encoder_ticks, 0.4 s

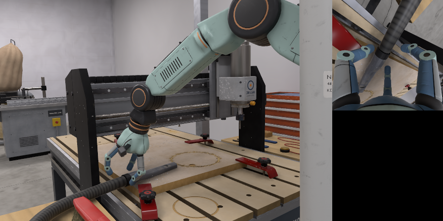R joints -62 47 75 -4 32 5, 307 630 67, 12 37 -92, 52 77 38, 68, tips 0 -42 146, 36 21 147, -36 21 147. Torso joints 285. Camera -453 334 359, 97 20 -13, 20 -98 -3
1348,2577,2906,2007,2414,2109,68,0,-42,146,36,21,147,-36,21,147,285

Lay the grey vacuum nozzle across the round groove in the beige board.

1349,2620,2878,2007,2398,2108,57,0,-36,146,30,18,145,-30,18,145,285
